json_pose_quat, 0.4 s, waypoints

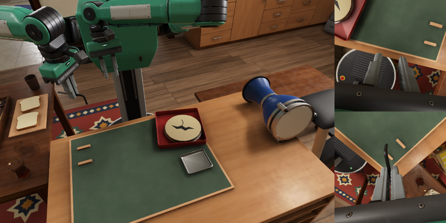R 512 -162 335, 0 1 -100, 86 -50 -1, 4. L 368 -48 293, 30 4 -95, 18 -98 1, 26. Base. Camera 1113 7 753, -72 14 -68, 23 97 -4
{"right": {"position": [0.512, -0.162, 0.335], "rotation": [0.004, -0.867, -0.498, 0.000], "gripper": 0.004}, "left": {"position": [0.368, -0.048, 0.293], "rotation": [0.007, -0.984, -0.091, -0.152], "gripper": 0.026}, "base": [0.000, 0.000, 0.000]}

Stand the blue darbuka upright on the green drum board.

{"right": {"position": [0.512, -0.161, 0.335], "gripper": 0.000}, "left": {"position": [0.393, 0.069, 0.320], "rotation": [0.035, -0.941, -0.315, -0.117]}}
